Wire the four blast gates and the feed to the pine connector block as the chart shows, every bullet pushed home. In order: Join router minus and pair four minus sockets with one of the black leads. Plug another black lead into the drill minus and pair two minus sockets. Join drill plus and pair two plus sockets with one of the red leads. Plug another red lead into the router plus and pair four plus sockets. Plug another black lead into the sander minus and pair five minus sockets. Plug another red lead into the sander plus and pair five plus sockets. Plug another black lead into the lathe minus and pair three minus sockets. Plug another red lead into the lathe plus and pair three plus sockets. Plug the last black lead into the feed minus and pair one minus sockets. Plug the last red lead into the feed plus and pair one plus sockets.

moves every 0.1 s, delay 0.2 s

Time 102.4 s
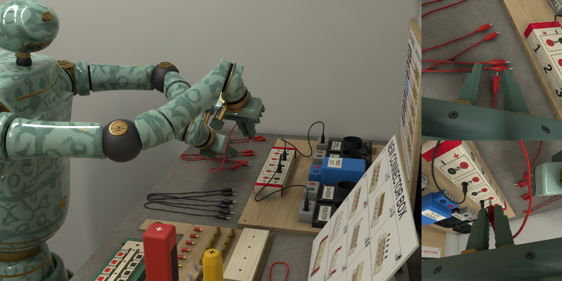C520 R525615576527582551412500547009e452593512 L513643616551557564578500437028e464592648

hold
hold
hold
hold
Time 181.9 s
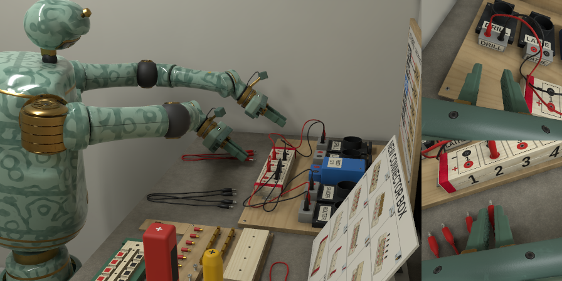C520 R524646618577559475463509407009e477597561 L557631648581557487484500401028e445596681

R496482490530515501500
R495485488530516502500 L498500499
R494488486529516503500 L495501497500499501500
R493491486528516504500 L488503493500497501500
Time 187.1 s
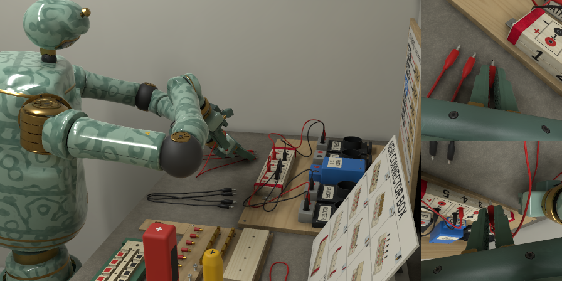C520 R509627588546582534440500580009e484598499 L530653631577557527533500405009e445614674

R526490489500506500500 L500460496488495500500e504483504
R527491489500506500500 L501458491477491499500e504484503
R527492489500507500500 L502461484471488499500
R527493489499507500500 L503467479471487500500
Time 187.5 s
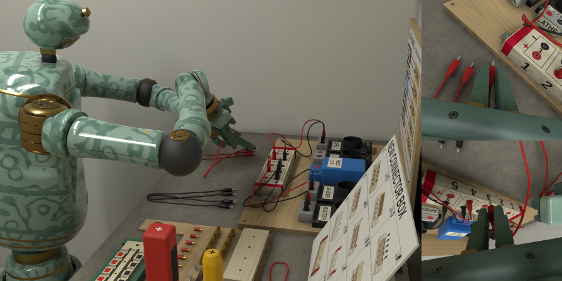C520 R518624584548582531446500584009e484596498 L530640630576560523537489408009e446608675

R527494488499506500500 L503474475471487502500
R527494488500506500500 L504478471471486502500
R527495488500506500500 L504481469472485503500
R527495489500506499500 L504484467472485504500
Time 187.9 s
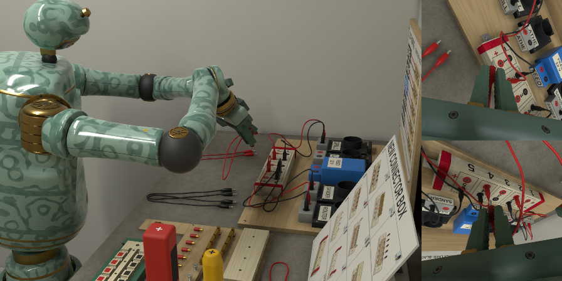C520 R529622579550583525454500589009e484594497 L531627621571570509554454430009e450605670

R527496489500507499500 L504487467473485505500
R527497489500507499500 L504490467474485506500
R527498488500507500500 L504493466474484507500
R528499488500507499500 L504495465474484508500
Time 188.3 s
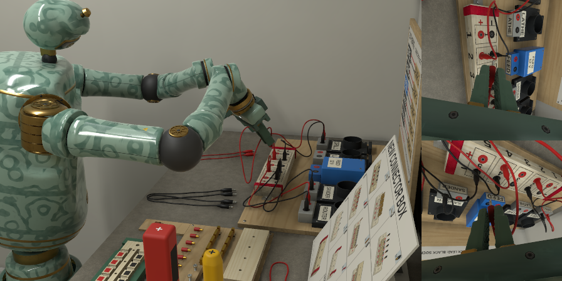C520 R541620573552583520463500593009e485594499 L533621606565576494571438467009e454604660

R528500489500507499500 L503497466475483510500
R527501489500508499500 L503499467476483511500
R527503488500509499500 L504500469476483512500
R525507489500509499500 L503502470477483513500
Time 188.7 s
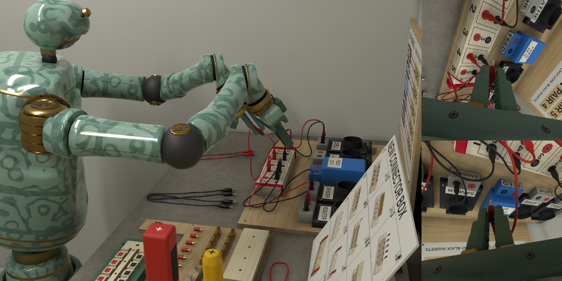C520 R553620568554583515473500596009e486593502 L534620592556581480583445509009e456603648

R519514492500509498500 L503505473478482514500
R512519495501508498500 L502507477478482514500
R505521497 L502510482479482515500
R501519500 L501514488481483516500
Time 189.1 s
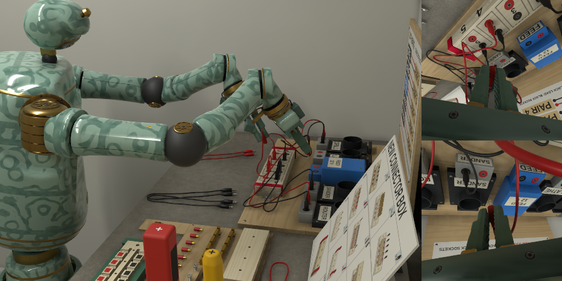C520 R563626563557582507487500599009e486596505 L535622578544583464584477549009e457602639

R499516500 L500520493488489510500
R499514500 L499526498
R499513500 L499526500499500500500
R499510500 L499521501
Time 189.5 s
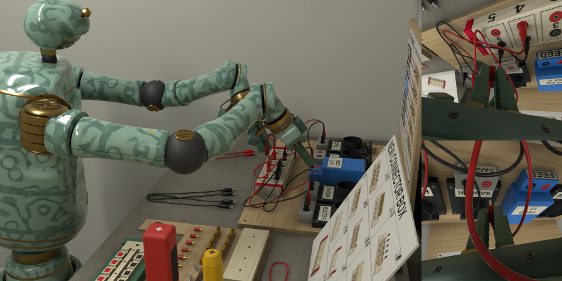C520 R563633563557582507488500599009e486600505 L536629575537582456576500565009e456606636

R499506500 L499512500
L499504500
hold
hold
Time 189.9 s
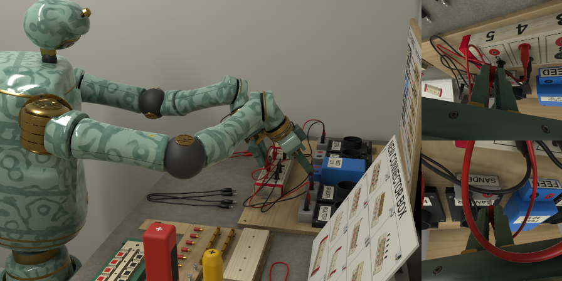C520 R563637563557582507488500599009e485601505 L535637575537582456577500564009e455609636

hold
R501501499 L502502500
R503503498 L505505499
R503504499 L504505499
R501504499 L500504499
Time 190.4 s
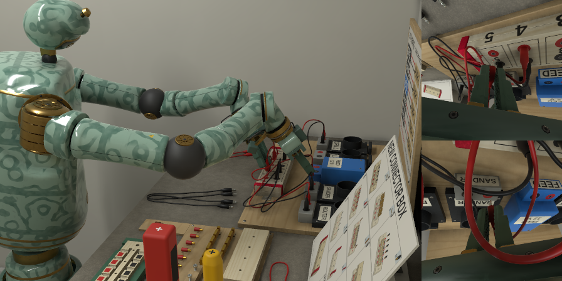C520 R564637563557582507488500599009e485601505 L536638575537582456577500564009e455609635

R499504500 L495502501
R499503500 L491500502
R500503500 L489499503
R500504500 L490500503500500501500
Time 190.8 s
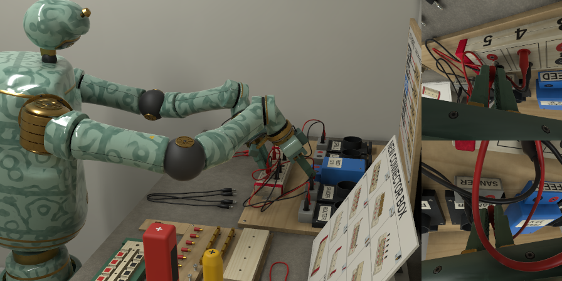C520 R564639563557582507488500599009e485602505 L535639575537582456577500564009e455611636

R499504500 L493500502
R499505500 L498499500
L505499498
L509499496
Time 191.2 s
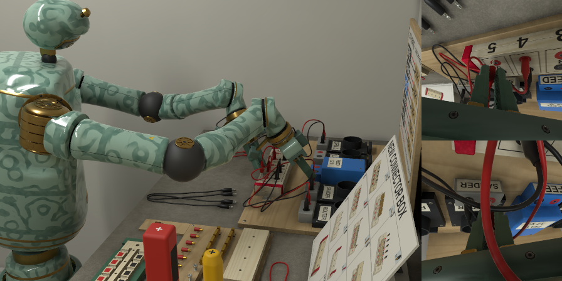C520 R564641562558581507488500599009e485603505 L533639576536582456577501564009e454613639

L507499497
L503500499
L500502501
L499504501
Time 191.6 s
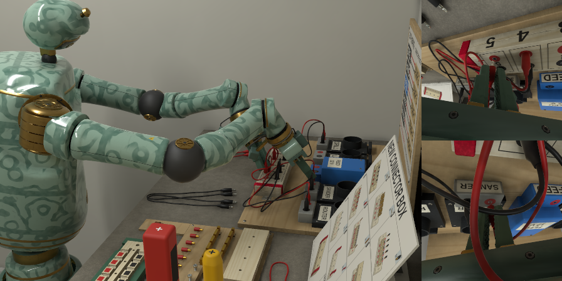C520 R564641562558581507488500599009e485603505 L535639575536582456577501564009e455611636

L500505500
L500505500
hold
hold
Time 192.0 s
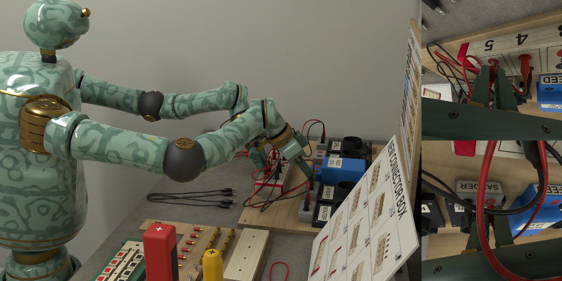C520 R564641562558581507488500599009e485603505 L535641575537582456577500564009e455612636

hold
R500508500500500502500 L500507500501500501500
R500512500499500503500 L500512500502500502500
R500514500499500503500 L500513500
R500515500 L500515500502500502500
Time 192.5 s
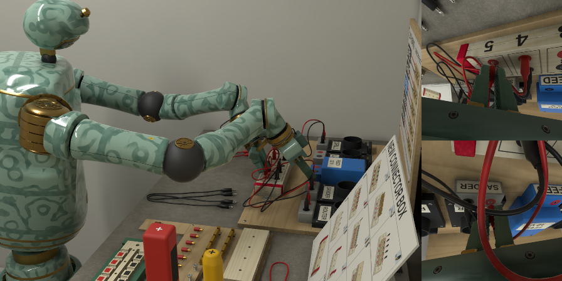C520 R564642562557582507488500599009e485603506 L535642575537582456577500564009e455612636

R500514500500500503500 L500514500502500503500
R500510500 L500509500
R500503500500500501500 L500503500501500502500
R500497500500500500500 L500497500499500500500
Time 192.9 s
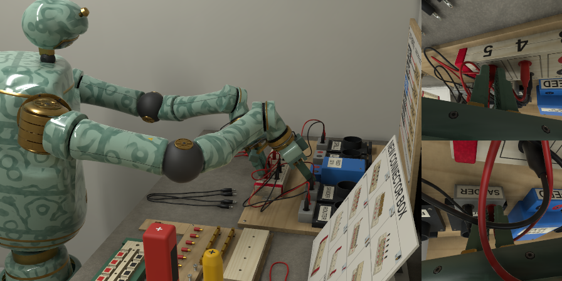C520 R564643562557582506489500599009e485604506 L535643575537582457576500564009e454612635

R500496500500500500500 L500496500
R500496500500500499500
hold
hold
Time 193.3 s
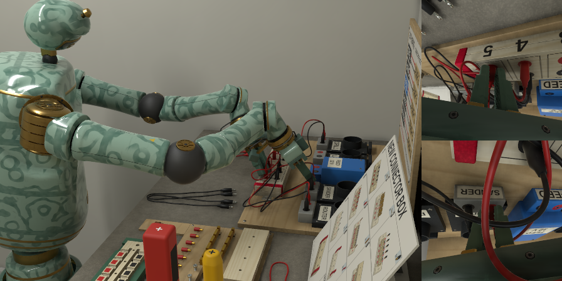C520 R564643562556582506489500599009e485604505 L535643575536582456577501564009e455612636

R500497500500500499510 L499497500499500499510
R500497500500500499507 L499497500499500499507
R499498500 L499499500
R498499500 L499500501
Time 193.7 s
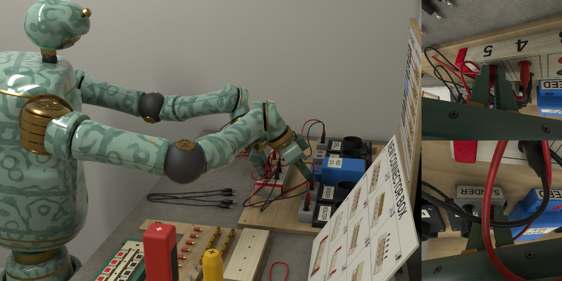C520 R564642562557582506488500599019e485604505 L535642575536582456577501564019e454612636

R493488499 L497491504
R488474498499499500512 L493480507500500500512
R486469498496494500500 L491473508
R487472500491487500500 L491472509500498500500
